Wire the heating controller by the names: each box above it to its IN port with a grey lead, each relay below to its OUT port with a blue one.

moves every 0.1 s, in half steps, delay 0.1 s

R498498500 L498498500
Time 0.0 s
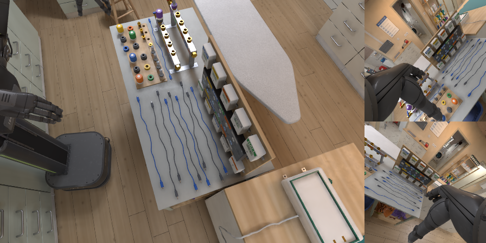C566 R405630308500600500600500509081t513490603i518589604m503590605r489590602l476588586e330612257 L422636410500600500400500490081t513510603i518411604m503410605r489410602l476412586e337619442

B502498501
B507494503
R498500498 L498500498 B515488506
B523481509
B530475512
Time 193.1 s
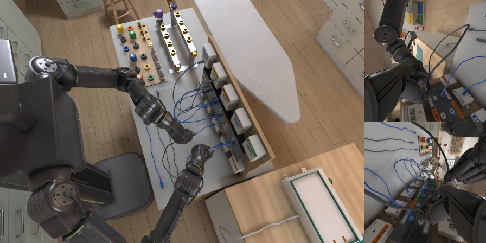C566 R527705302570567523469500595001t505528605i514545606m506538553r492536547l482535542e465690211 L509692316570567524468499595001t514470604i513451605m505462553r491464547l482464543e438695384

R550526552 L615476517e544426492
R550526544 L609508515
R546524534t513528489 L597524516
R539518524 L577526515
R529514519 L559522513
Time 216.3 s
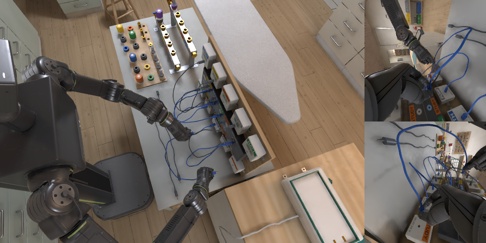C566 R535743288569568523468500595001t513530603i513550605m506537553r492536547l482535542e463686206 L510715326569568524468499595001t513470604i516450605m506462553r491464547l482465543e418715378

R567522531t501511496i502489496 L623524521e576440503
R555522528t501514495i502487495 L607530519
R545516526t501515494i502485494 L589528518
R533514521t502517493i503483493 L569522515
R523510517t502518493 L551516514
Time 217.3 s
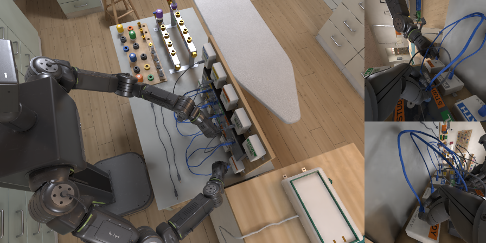C566 R550749295569568524468500595002t512530604i514551604m506537553r492536547l482535542e471695224 L538722331569568524468499595001t511470604i515451605m506462553r491464547l482465543e437701377

hold
Li501509497
hold
R496496502 L494498502
hold
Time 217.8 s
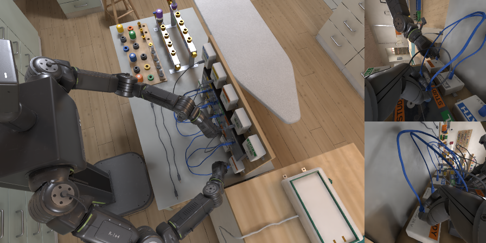C566 R550749295569568523468500595002t512530604i513551605m506537553r492536547l482535542e471695224 L538722331569568524468499595002t512471604i513450605m506462552r491464547l482465543e437701377

hold
hold
L498498502
R502496504498500502500 L502498504498500502500
R508496506498500504500 L508498506496500506500
R512496507 L512498507
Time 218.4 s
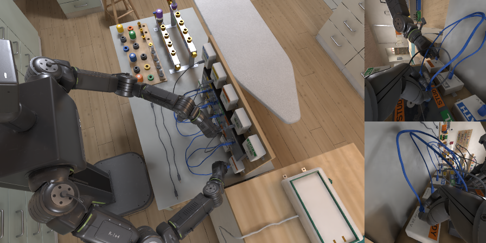C566 R550749296569568523468500595002t512530604i513551605m506537553r492536547l482535542e471694224 L538722331569569524468499595002t512471604i513450605m506462552r491464547l482465543e437701377

R512496507 L512498507
R512496505 L510498508
R510496506 L510498506
R510498504 L508498506
R510498506t501509497i502490496 L510498508t501489497i502511497
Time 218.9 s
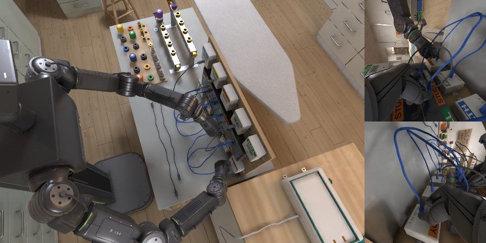C566 R553748297568570523468500595001t513530604i513551605m506537553r492536547l482535542e473694227 L541722332567571523468500595002t513471604i513450605m506462552r491464547l482465543e439698376

R510500504t501511497i502488496 Lt501487496i502513496
Rt500513495i502486495 Lt501485495i502515495
Rt500516494i502485494 Lt501483494i503517493
Rt500517493i503483493 L504502506t501480492i503519491
Rt500518493i503482493 Li503520491
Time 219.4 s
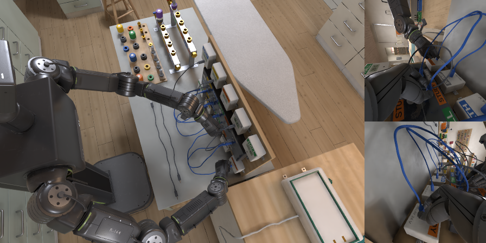C566 R554748297568570523467500595001t514530604i513550604m506537553r492536547l482535542e473694229 L542722333567571523468500595002t514471604i516451605m506462552r491464547l482465543e440697376

hold
R504498502500502500500
hold
hold
hold
